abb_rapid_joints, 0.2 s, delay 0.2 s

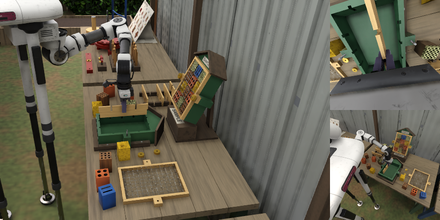R joints -6 104 96 126 81 77 81, 452 -324 885, 0 0 -100, 33 94 0, 8. Torso joints 618. Base. Camera -198 -1605 1730, 49 71 -51, 84 -54 6
MoveAbsJ [-5.9,104.4,95.7,126.4,81.4,76.9,80.6], vmax, fine, tool0;
g_MoveTo 7.7;
Set_torso [617.5];
Set_base [0.0,0.0,0.0];

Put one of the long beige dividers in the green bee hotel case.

MoveAbsJ [-3.1,105.1,97.8,125.9,82.6,78.3,79.1], vmax, fine, tool0;
g_MoveTo 0.0;
